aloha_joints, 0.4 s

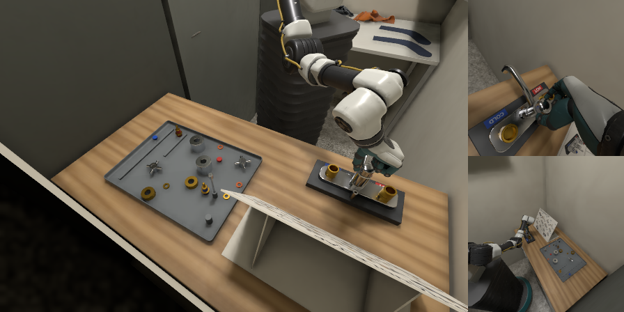R joints 46 7 61 39 -90 -61, 608 -198 116, 0 1 -100, 45 89 1, 22, tips 16 22 124, 15 73 125, 6 45 69, -10 42 62, -22 41 56. Torso joints 448. Base. Camera 808 -639 589, -61 20 -76, 36 93 -4
[0.807, 0.125, 1.061, 0.679, -1.575, -1.072, 0.23, 0.016, 0.022, 0.124, 0.015, 0.073, 0.125, 0.006, 0.045, 0.069, -0.010, 0.042, 0.062, -0.022, 0.041, 0.056, 0.448, 0.000, 0.000, 0.000]

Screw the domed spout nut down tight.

[0.808, 0.125, 1.059, 0.679, -1.574, -1.072, 0.08, -0.003, 0.033, 0.125, 0.034, 0.062, 0.125, 0.006, 0.045, 0.068, -0.010, 0.042, 0.062, -0.021, 0.041, 0.055, 0.448, 0.000, 0.000, 0.000]
